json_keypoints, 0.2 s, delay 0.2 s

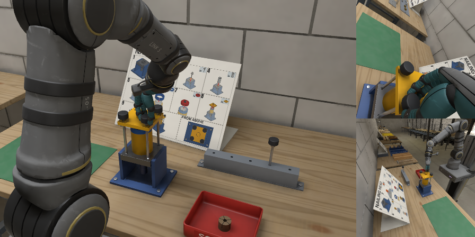R 460 82 221, -1 0 -100, 60 80 -1, 20, tips 11 22 105, 21 55 105, 5 54 105. Base. Camera -177 -264 605, 82 33 -47, 38 -92 0
{"arm": {"points": [460.8, 82.3, 340.7, 447.7, 65.5, 220.9, 472.0, 97.9, 220.5], "thumb": [11.0, 21.6, 104.6], "index": [20.8, 54.7, 105.3], "middle": [4.7, 54.5, 105.0]}, "base": [0.0, 0.0, 0.000]}

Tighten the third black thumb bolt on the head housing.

{"arm": {"points": [459.0, 82.3, 340.4, 445.7, 78.9, 220.5, 470.6, 85.0, 220.3], "thumb": [14.5, 39.5, 99.6], "index": [19.2, 45.7, 102.5], "middle": [4.5, 47.3, 102.2]}, "base": [-0.1, -0.1, 0.000]}
